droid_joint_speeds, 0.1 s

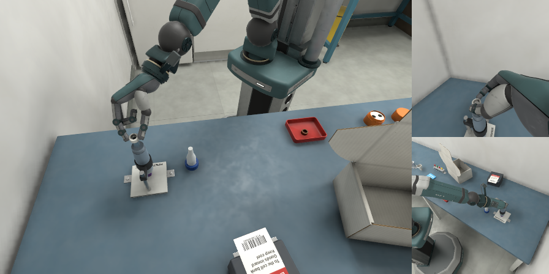R joints -9 18 105 0 58, 696 136 187, 41 58 -70, 83 -56 3, 7, tips 18 32 125, 15 64 126, 6 44 68. Torso joints 487. Base. Camera 793 480 576, -43 -46 -78, -74 68 0

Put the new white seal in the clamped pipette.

[0.00, -0.03, 0.08, -0.14, -0.12, 1.00, 0.005, 0.059, -0.025, 0.012, -0.063, -0.029, 0.000, 0.000, 0.000, -0.001, 0.000, 0.000, 0.00]
